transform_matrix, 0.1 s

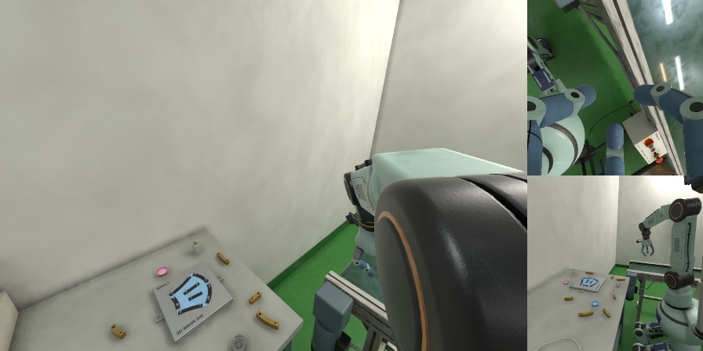R 137 -335 1015, -24 -26 -94, -79 -51 34, 41, tips 0 -29 146, 25 14 147, -25 14 147. Base. Head -42 20. Camera 59 148 1412, 70 -63 -34, -67 -74 0
matrix: 0.569 -0.787 -0.239 0.137 -0.818 -0.514 -0.257 -0.335 0.080 0.342 -0.936 1.015; gripper: 0.041; thumb: 0.000 -0.029 0.146; index: 0.025 0.014 0.147; middle: -0.025 0.014 0.147
base: 0.000 0.000 0.000
head: -0.733 0.350

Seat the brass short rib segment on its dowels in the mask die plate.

matrix: 0.427 -0.892 -0.144 0.217 -0.895 -0.394 -0.210 -0.304 0.131 0.219 -0.967 1.000; gripper: 0.042
